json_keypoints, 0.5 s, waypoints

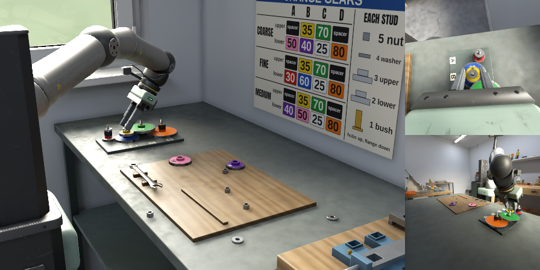R 504 -420 64, 2 59 -81, 100 -3 0, 33. Base. Camera -875 54 506, 84 -45 -32, -48 -88 -1
{"arm": {"points": [501.8, -490.1, 161.4, 477.0, -419.1, 64.2, 530.4, -420.7, 64.1]}, "base": [0.0, 0.0, 0.000]}

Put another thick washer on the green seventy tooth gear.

{"arm": {"points": [498.3, -491.4, 181.7, 473.1, -419.7, 85.0, 526.3, -421.4, 84.6]}, "base": [-0.4, 0.0, 0.000]}
